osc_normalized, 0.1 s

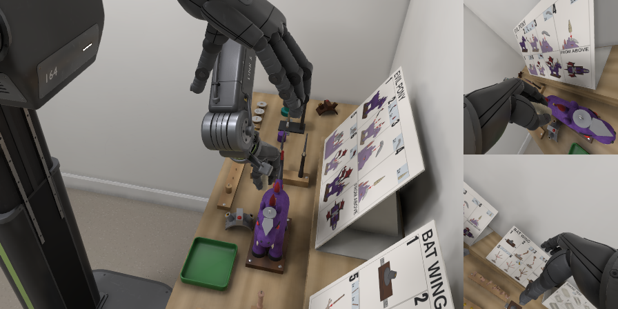R 490 -243 602, 0 0 -100, 100 0 0, 81, tips 13 -10 103, 18 89 104, 3 90 105, -11 90 102, -24 88 86. L 483 30 245, 1 2 -100, -45 -89 -2, 11, tips 13 -26 104, 20 -50 105, 6 -50 105, -8 -35 47, -18 -35 43. Base. Camera 555 -587 796, -17 77 -62, 97 23 2

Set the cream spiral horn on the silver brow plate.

[-0.001, -0.002, 0.000, 0.000, 0.000, 0.000, -1.00, 0.000, 0.000, 0.000, 0.000, 0.000, 0.000, 0.000, 0.000, 0.000, 0.000, 0.000, 0.000, 0.000, 0.000, 0.000, 0.032, -0.065, 0.011, -0.008, -0.005, 0.065, 1.00, 0.000, 0.000, 0.000, 0.000, 0.000, 0.000, 0.000, 0.000, 0.000, 0.000, 0.000, 0.000, 0.000, 0.000, 0.000, 0.000, 0.000, 0.000]
